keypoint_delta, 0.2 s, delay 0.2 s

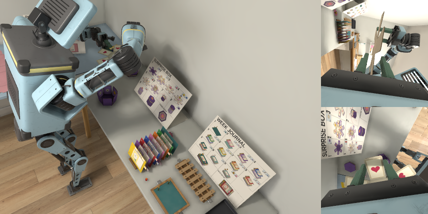R -56 872 1125, 0 100 1, -42 1 -91, 50. L -197 893 1242, 56 -7 -82, -8 -100 3, 34. Base. Camera 1267, 10 74 66, 99 -13 0

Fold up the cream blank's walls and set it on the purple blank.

R500500500498501496502500504 L521498470500501499500501500 B500500500
